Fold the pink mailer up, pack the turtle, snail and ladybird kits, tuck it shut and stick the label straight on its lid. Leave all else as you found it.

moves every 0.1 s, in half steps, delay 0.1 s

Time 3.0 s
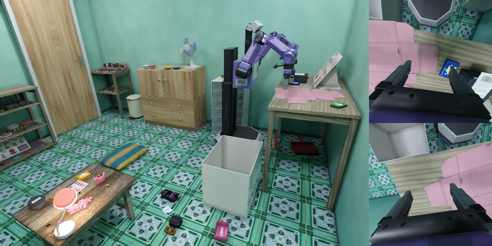C523 R680608619500600500548500588094e653525694 L733606719500600500548500588094e721531800

hold
B501500494
B503500479
R499500499 B506500461
L499500496 B508500448
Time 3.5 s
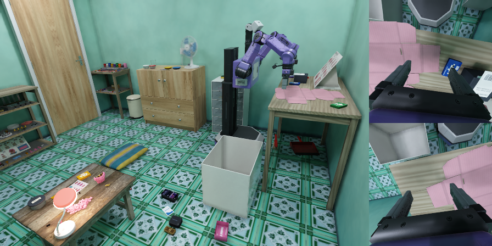C523 R675607618500600500551500586094e652525693 L732606715500600500551500586094e723531798

R497502497 B509500446
B507500453
B504500470
R500498503
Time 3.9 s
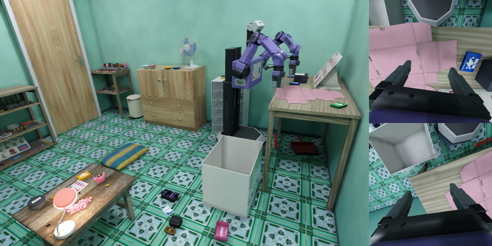C523 R657608610500600500563500577094e645525689 L727606699500600500563500577094e730530782

R503498502 L502498504
L502500504
hold
hold
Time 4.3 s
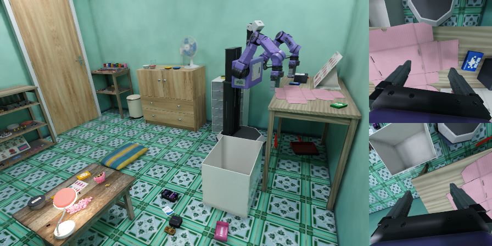C523 R656608611500600500564500577094e644525689 L727606699500600500564500577094e731530780

hold
hold
R502500501
R505504504502500501500
R516514509506498502500e498500489
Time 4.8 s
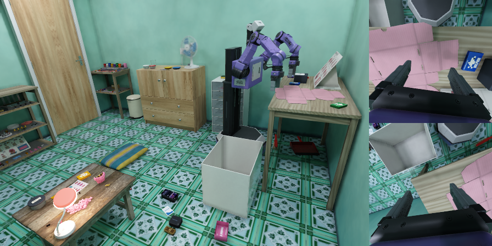C523 R656608611500600500564500577094e644525689 L727606699500600500564500577094e731530780

R531524518511494506500e496500479
R550536530515492506500e491500468
R566544542521490508500e491502458
R583548555523486510500e489504449
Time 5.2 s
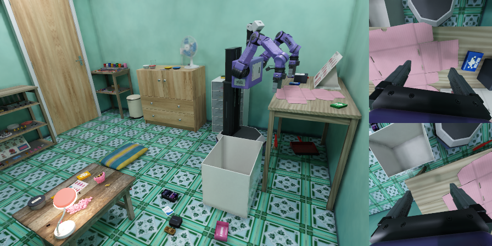C523 R662612614497600506562497579094e644525686 L727606699500600500564500577094e731530780

R599546567524484508500e485508441
R614538578522482507500e482510434
R622526587520482503500e479512429
R626510595518482499500e475516424
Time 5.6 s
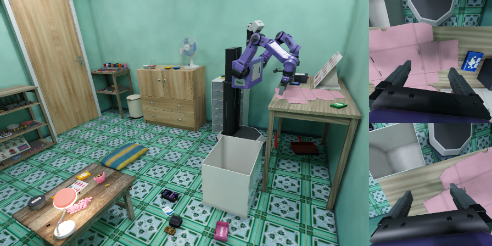C523 R677619624491598518555490583094e642526678 L727606699500600500564500577094e731531780

R617498598516480499500e473522420
R595496597512476504500e474530415
R569496585504470508500e475538411
R551492566497470508500e473544410
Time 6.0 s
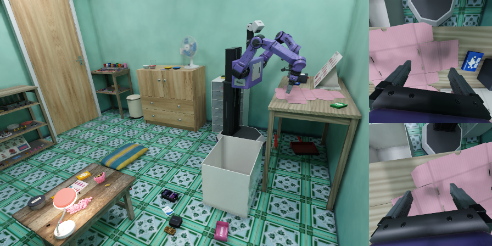C523 R695620640486596525545484588094e638529666 L727606699500600500564500577094e731530780

R543480542490474500500e471548413
R544468521483480492500e469550419
R544456501479488484500e469550429
R544448485477494480500e469546439
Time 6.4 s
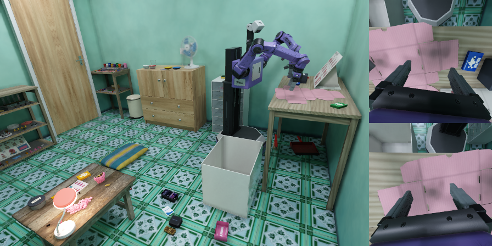C523 R702617647482597517532489594094e634536652 L727606699500600500564500577094e731530780

R539444474477502478500e470542447
R534446468480506477500e472536457
R527452468483508480500e476530465
R520462473488508483500e482524474
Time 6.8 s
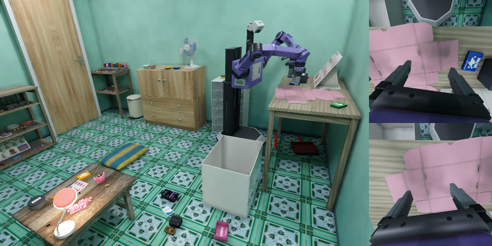C523 R709609643494600505531497595094e629543643 L727606699500600500564500577094e731530780

R513472482491506488500e489516484
hold
hold
hold
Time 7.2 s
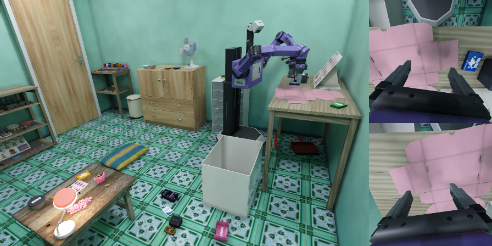C523 R711604640500600500534500594094e627546639 L727606699500600500564500577094e731530780

R500500500
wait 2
R500514500500500500476 L539510502500488500460
R498526499 L579520502500474500460
R500536500 L612530501500464500460
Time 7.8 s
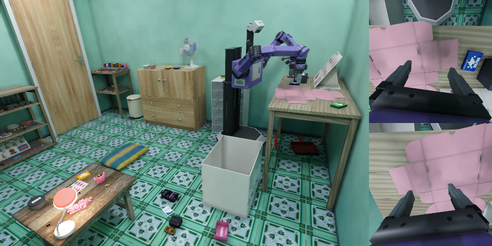C523 R711605640500600500534500594072e627546639 L730607699500600500562500579077e731531780

R500540500 L623534503500460500460e532526494
R500542500500498500500 L626534502500458500460
R497540500 L620532503500460500477
R498528499 L588522503501472498500
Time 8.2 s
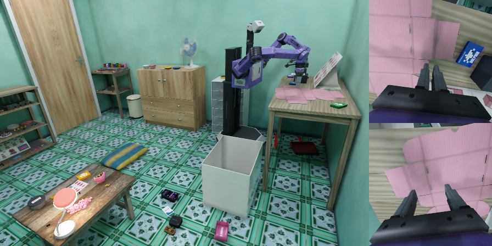C523 R711611640500600500534500594070e627548638 L749612699499600500543500590000e736534779

R500516500 L550512503500484497500
L519504502
hold
L500500500500500500500
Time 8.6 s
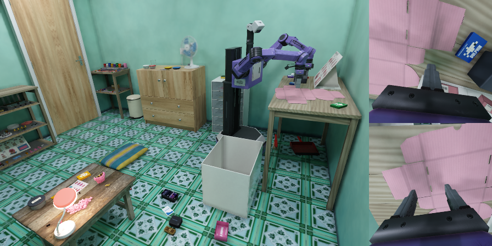C523 R711614640500600500533500594070e627549637 L758614699500600500534500594000e738537778

L500500500
hold
hold
R498540499e506518489 L498542496
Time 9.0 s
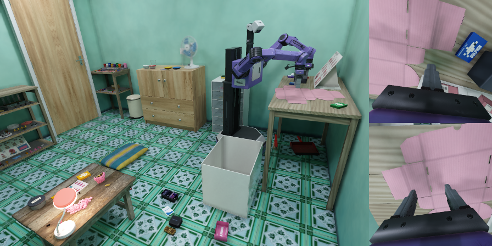C523 R711614640500600500533500594070e627549637 L758614699500600500534500594000e738537778

R498582499e509532482 L498584493
R497610498502502501500e512542477 L498612493
R500608497e514540481 L499610492
R498584499e511532486 L498584496
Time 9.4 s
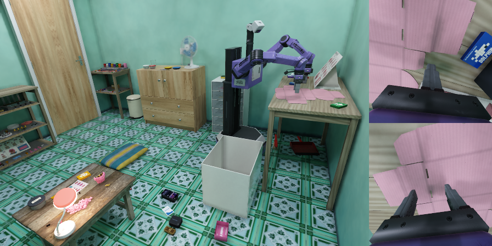C523 R710626640500600500534500594070e628553635 L757626698500600500534500594000e740539775

R497558500e510524490 L496558499
R497532500 L497532500
hold
hold
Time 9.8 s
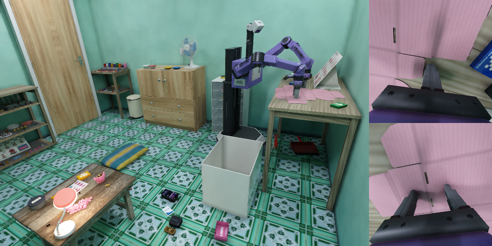C523 R710634640500600500534500594070e630557633 L757635698500600500534500594000e743543772

hold
L499504494
L497500488
R498510499 L496500482
L494500478
L498494483493502502500
